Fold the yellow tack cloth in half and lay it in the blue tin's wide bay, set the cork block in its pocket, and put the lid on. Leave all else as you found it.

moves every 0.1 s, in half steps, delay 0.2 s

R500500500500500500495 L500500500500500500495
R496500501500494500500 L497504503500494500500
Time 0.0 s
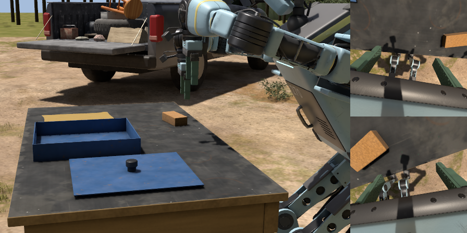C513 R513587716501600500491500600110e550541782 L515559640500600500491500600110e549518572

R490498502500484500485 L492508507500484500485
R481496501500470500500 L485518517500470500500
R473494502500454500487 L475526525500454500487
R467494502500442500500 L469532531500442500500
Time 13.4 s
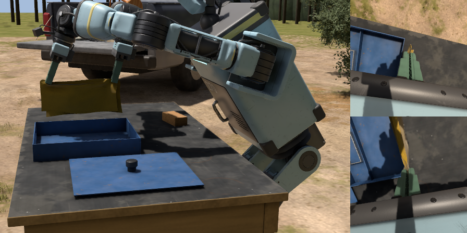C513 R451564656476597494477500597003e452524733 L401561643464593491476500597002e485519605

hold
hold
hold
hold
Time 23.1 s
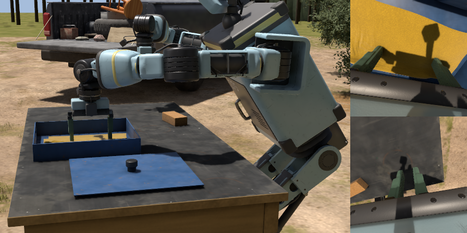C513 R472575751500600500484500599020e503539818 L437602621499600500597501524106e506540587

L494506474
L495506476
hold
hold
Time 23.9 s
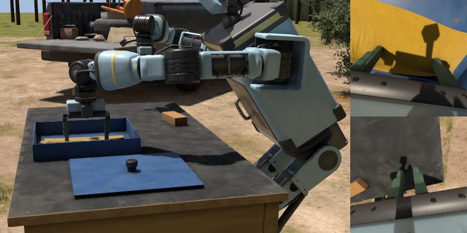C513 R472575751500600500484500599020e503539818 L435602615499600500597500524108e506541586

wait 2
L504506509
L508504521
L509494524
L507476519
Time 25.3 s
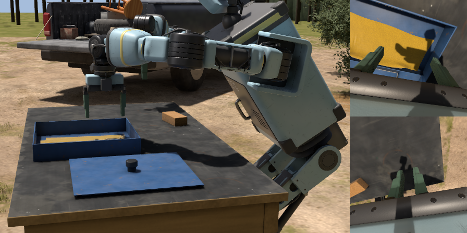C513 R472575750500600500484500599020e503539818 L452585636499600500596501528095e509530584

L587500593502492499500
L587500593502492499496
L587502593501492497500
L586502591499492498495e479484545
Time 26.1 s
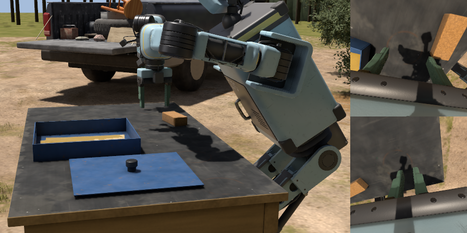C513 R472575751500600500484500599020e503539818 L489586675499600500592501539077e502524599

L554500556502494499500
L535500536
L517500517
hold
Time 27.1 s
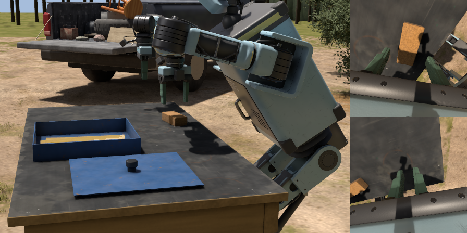C513 R472575750500600500484500599020e503539818 L502586688500600500590500543077e498523611

L500554500e493522505
L500546500e494524507
L500534500e496518500
L502518499
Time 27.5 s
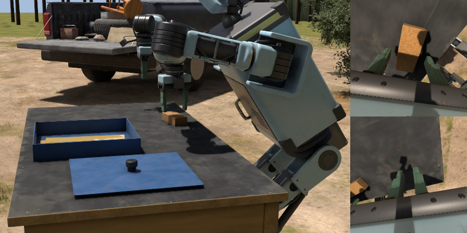C513 R472575750500600500484500599020e503539818 L502597688500600499590501543072e497527613

hold
hold
L498500501500500500460
L498500501500500500460
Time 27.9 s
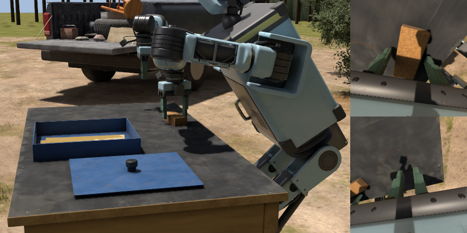C513 R472575750500600500484500599020e503539818 L502600688500600500590501544072e497529613

L500500500500500500460
L500500500500500500460
L500500500500500500490
L500500500500500500490
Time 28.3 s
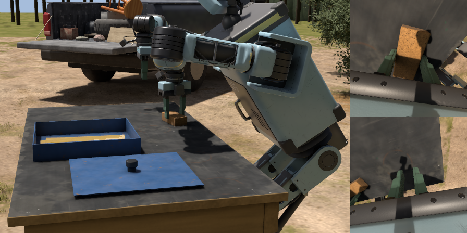C513 R472575750500600500484500599020e503539818 L502600689500600500590501543049e497529613

L500500500500500500490
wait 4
L500480500
L499454498
L495426493500498500500
L487412482500492500500
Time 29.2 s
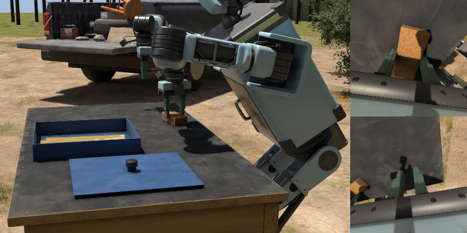C513 R472575750500600500484500599020e503539818 L502597688499600500590501543049e497526613

L465432449499478498500e525462443
L444466415499466498500
L429490394500460500500
L427500389500456500500
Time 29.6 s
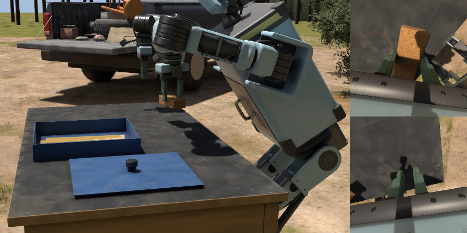C513 R472575751500600500484500599020e504539818 L497581681500600500585500553049e503519601

L427502389498456501500
L428502391498456501500e541504433
L428500391500456500500
L428500391500456500500
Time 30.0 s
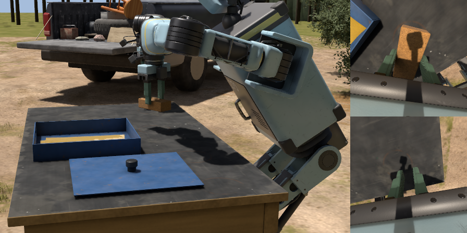C513 R472575750500600500484500599020e504539818 L481581657500600500563500578049e511522583

L430502390498456501500
L428502391498456501500
L428502391498456501500e514506482
L428502391498458501500e507502491
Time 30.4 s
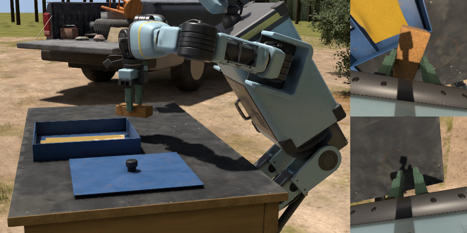C513 R472575750500600500484500599020e503539818 L466581633500600501534499594049e518525574

L428500391498458501500
L428502391498456501500
L431504398498458501500
L439506408498464501500
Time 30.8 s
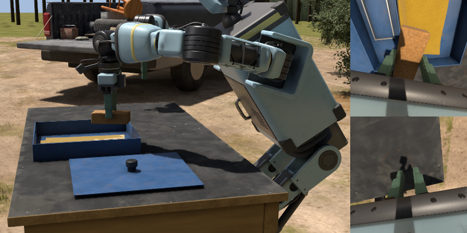C513 R472575750500600500484500599020e504539818 L450581609501600501502499600049e518527573

L456512436498474501500
L473518463498484501500
L487514488
hold
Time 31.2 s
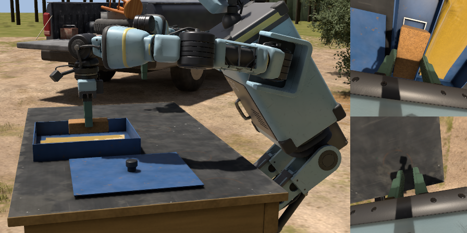C513 R472575750500600500484500599020e504539818 L438583590501600500476500597049e514531577

hold
hold
L499516509493502503500e499494503
L498532518487502505500
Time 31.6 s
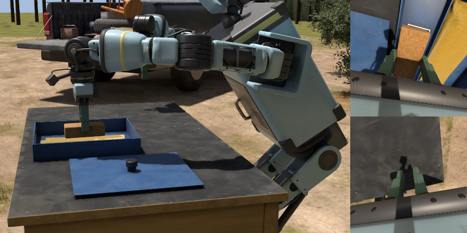C513 R472575750500600500484500599020e504539818 L438584590501600500476500597049e514531577

L501538519487502505500
L502534512489500504500
L504530505
L503522503
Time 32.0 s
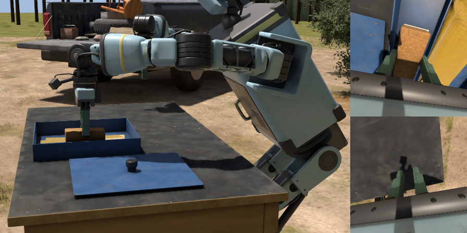C513 R472575751500600500484500599020e503539818 L438591593498600491477508597049e513532577

L505512507
L505504509502500499500
L504506505509500496500
L500512500517500494500
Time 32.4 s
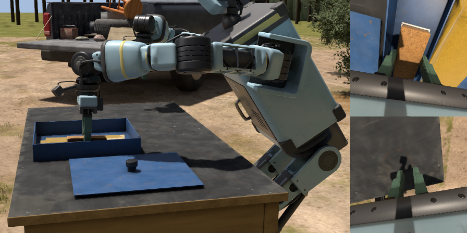C513 R472575750500600500484500599020e503539818 L439595595497599490477509597049e514533577

L499518498516500496500
L499518498508500499500
L499510498
hold
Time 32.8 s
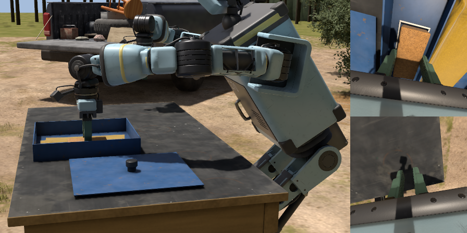C513 R472575750500600500484500599020e503539818 L439597594500600499477500597049e514536576

hold
L500504500499500498510
L500504500499500498508
hold
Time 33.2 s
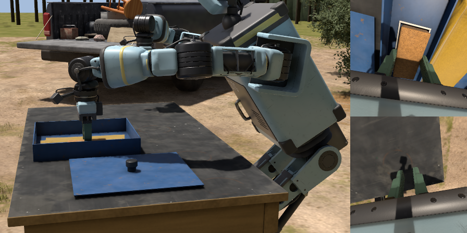C513 R472575751500600500484500599020e503539818 L439598594500600500477500597049e513536576

hold
L500496500
L498480501
L499458498
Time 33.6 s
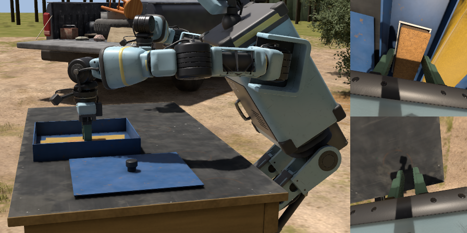C513 R472575750500600500484500599020e503539818 L439598594501600500477500597057e513536577

L505432492e510466494
L516420481e521456488
L539440451
L566476421500500500500
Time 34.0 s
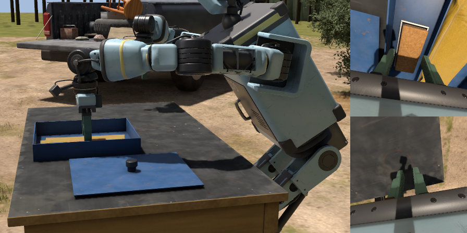C513 R472575750500600500484500599020e503539818 L439587593500600500477500597057e515530575

L577490404
L580498403
L579498403e584502444
L577500406
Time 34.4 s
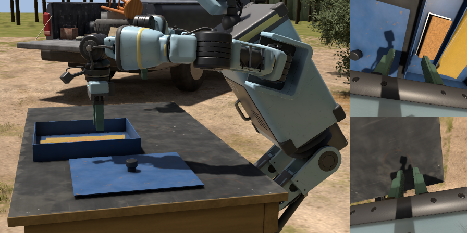C513 R472575750500600500484500599020e503540818 L454582576500600500477500597057e532530561

L573500412
L566502421
L550498440500498500500
L532500462
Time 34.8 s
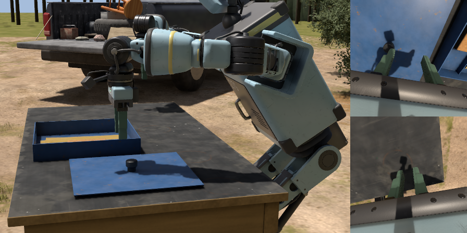C513 R472575750500600500484500599020e504539818 L470582556500600500477500597057e549532552

L514500482
hold
hold
L500500500
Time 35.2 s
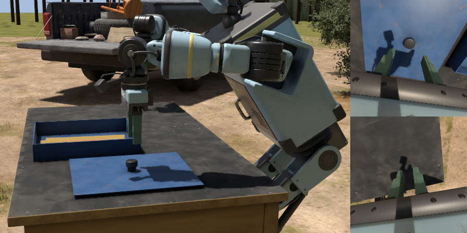C513 R472575751500600500484500599020e504539818 L476582549499600500476500597057e553533550

L500504500
L496520500
L493542498500502500497
L490564497
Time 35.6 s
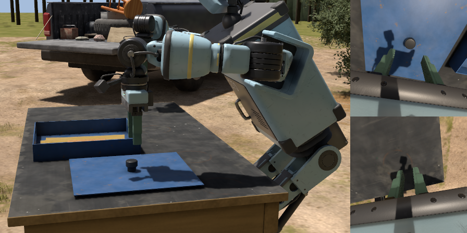C513 R472575751500600500484500599020e503539818 L476583549500600500476500597057e553534551

L493574498e488516502
L496566500499500498500e493510503
L500548500
L500524500
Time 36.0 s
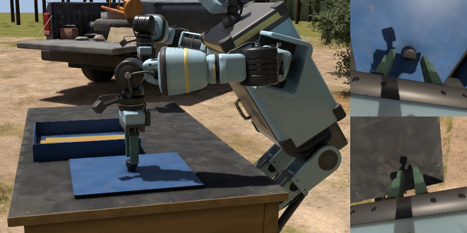C513 R472575750500600500484500599020e503539818 L474597549500600500477500597054e551537551

L500508500
hold
L500500500500500500460
L500498500500500500460
